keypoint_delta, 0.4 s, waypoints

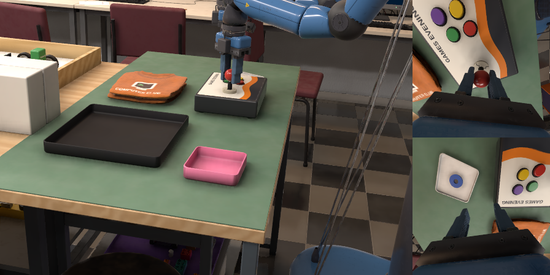R 79 400 1711, 0 100 0, -5 0 -100, 56. L 90 428 1469, 0 100 0, 68 0 -73, 32. Base. Camera 528, 2 39 92, 100 -5 0

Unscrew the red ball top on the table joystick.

R500500500 L500500500514501499484501501 B500500500
